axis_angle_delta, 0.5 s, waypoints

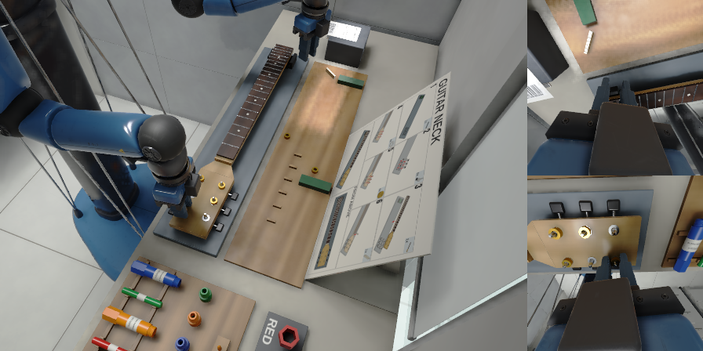R 360 -215 58, 0 0 -100, 14 -99 0, 19. L 475 345 89, 0 0 -100, -45 -89 0, 23. Base. Camera 631 -537 742, -16 55 -82, 94 33 3

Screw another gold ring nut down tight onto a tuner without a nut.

right position: 0.0 -0.1 0.0; rotation: -0.01 0.00 1.00 68.0
left position: 0.0 0.0 0.0
base: 0.0 0.0 0.0
